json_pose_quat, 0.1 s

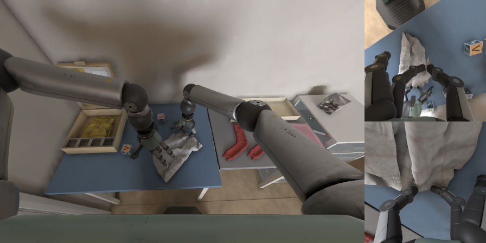R 590 -29 837, 0 -1 -100, 52 85 -1, 25, tips 0 -24 144, 23 101 131, 0 19 145, -23 101 130. L 399 130 987, 0 0 -100, 49 87 0, 0, tips 0 12 144, 23 -78 145, 0 -6 145, -23 -89 140. Base. Head 0 52. Camera 130 1 1546, 61 0 -79, 0 -100 0
{"right": {"position": [0.590, -0.029, 0.837], "rotation": [0.001, 0.272, 0.962, -0.005], "gripper": 0.025, "thumb": [0.000, -0.024, 0.144], "index": [0.023, 0.101, 0.131], "middle": [0.000, 0.019, 0.145], "ring": [-0.023, 0.101, 0.130]}, "left": {"position": [0.399, 0.130, 0.987], "rotation": [0.002, -0.256, -0.967, -0.001], "gripper": 0.000, "thumb": [0.000, 0.012, 0.144], "index": [0.023, -0.078, 0.145], "middle": [0.000, -0.006, 0.145], "ring": [-0.023, -0.089, 0.140]}, "base": [0.000, 0.000, 0.000], "head": [0.000, 0.909]}

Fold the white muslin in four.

{"right": {"position": [0.590, -0.028, 0.834], "rotation": [0.001, 0.271, 0.963, -0.003], "gripper": 0.004, "thumb": [0.000, -0.014, 0.142], "index": [0.023, 0.095, 0.136], "middle": [0.000, 0.006, 0.141], "ring": [-0.023, 0.095, 0.135]}, "left": {"thumb": [0.000, 0.003, 0.140], "index": [0.023, -0.077, 0.145], "middle": [0.000, 0.006, 0.138]}, "head": [0.000, 0.910]}
